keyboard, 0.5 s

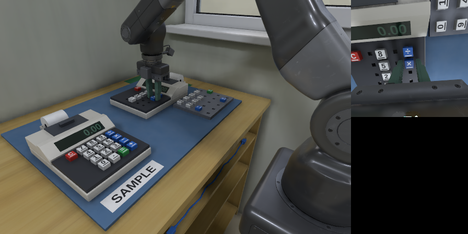R -75 316 698, 0 100 0, 81 0 -59, 27. Base. Camera 377, 1 50 86, 100 -1 0

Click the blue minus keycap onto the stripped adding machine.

> d4 r14 s1 q3
